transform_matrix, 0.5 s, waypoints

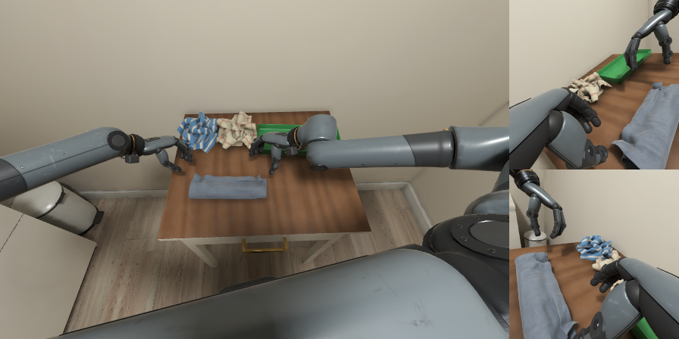R 497 -129 896, -12 35 -93, 90 44 5, 75, tips 17 1 124, 28 92 125, 6 92 125, -17 92 121. L 549 127 891, -21 -32 -93, -71 70 -8, 29, tips 16 -24 123, 26 -70 125, 6 -70 124, -15 -70 121. Base. Head -13 56. Camera 119 -16 1438, 54 -12 -83, -22 -98 0
right matrix: -0.424 0.898 -0.121 0.497 0.828 0.438 0.350 -0.129 0.368 0.048 -0.929 0.896; gripper: 0.075; thumb: 0.017 0.001 0.124; index: 0.028 0.092 0.125; middle: 0.006 0.092 0.125; ring: -0.017 0.092 0.121
left matrix: -0.673 -0.710 -0.206 0.549 -0.641 0.700 -0.316 0.127 0.368 -0.080 -0.926 0.891; gripper: 0.029; thumb: 0.016 -0.024 0.123; index: 0.026 -0.070 0.125; middle: 0.006 -0.070 0.124; ring: -0.015 -0.070 0.121
base: 0.000 0.000 0.000
head: -0.223 0.985

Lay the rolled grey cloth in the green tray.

right matrix: 0.026 0.998 0.048 0.466 1.000 -0.027 0.005 -0.144 0.007 0.048 -0.999 0.890; index: 0.027 0.092 0.125; ring: -0.016 0.092 0.121
left matrix: -0.581 -0.813 0.039 0.542 -0.814 0.581 -0.028 0.179 0.000 -0.048 -0.999 0.888
